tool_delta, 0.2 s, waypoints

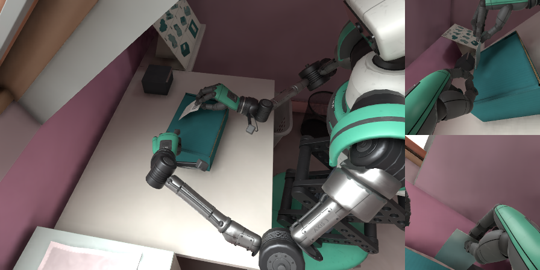R -25 658 659, -87 46 18, -44 -88 15, 0, tips 15 40 123, 18 50 125, 5 51 123, -12 47 121, -27 49 109. L -105 708 494, -3 94 34, 4 34 -94, 0, tips 32 -78 95, 29 -110 121, 5 -40 64, -10 -37 59, -22 -37 54. Base. Camera 1539, -1 78 62, 100 2 0

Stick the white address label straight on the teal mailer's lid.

R513495493501500501500t503515494i502489496m500495498r500500500l500500500 L500500500t500500500i500501500m500501501r500500500l500500500 B500500500
